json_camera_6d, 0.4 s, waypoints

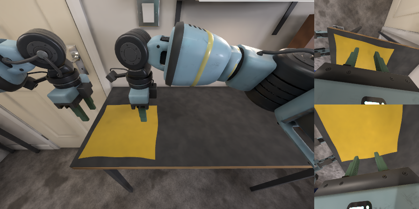R -45 29 374, 1 73 69, 0 -69 73, 45. L -246 27 376, 0 73 69, -1 -69 73, 45. Base. Head 0 43. Camera 362, 0 -73 -68
{"right": {"position": [-0.045, 0.029, 0.374], "rotation": [-1.000, 0.006, 0.006, 0.000, -0.687, 0.727], "gripper": 0.045}, "left": {"position": [-0.246, 0.027, 0.376], "rotation": [-1.000, 0.011, -0.005, -0.012, -0.688, 0.726], "gripper": 0.045}, "base": [0.000, 0.000, 0.000], "head": [-0.001, 0.752]}

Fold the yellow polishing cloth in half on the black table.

{"right": {"position": [-0.025, 0.072, 0.414], "rotation": [-1.000, 0.000, 0.012, 0.009, -0.687, 0.727], "gripper": 0.045}, "left": {"position": [-0.226, 0.070, 0.416], "rotation": [-1.000, 0.005, 0.001, -0.003, -0.687, 0.727], "gripper": 0.045}, "base": [0.000, 0.000, 0.000], "head": [-0.001, 0.751]}
